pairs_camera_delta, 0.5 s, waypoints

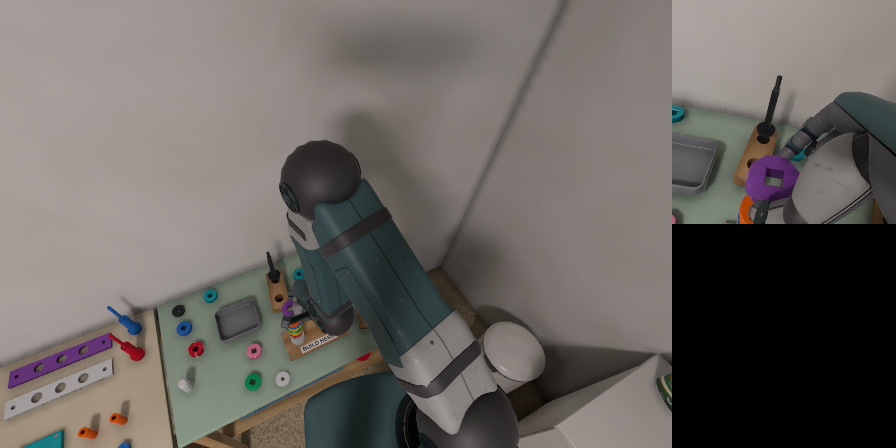R -118 222 872, -43 60 67, -12 -77 62, 26, tips 15 19 124, 15 74 125, 7 45 64. Base. Camera 1055, 0 -63 -78

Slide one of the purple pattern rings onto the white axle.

position x=-1 y=+23 z=+28 rotation rx=+0.0 ry=+0.1 rz=-1.2 grip=-15 thumb thumb_x=+1 thumb_y=+10 thumb_z=-2 index index_x=+1 index_y=-10 index_z=-2 middle middle_x=+0 middle_y=+0 middle_z=+0 | base forward=+0 left=+0 turn_left=+0.0
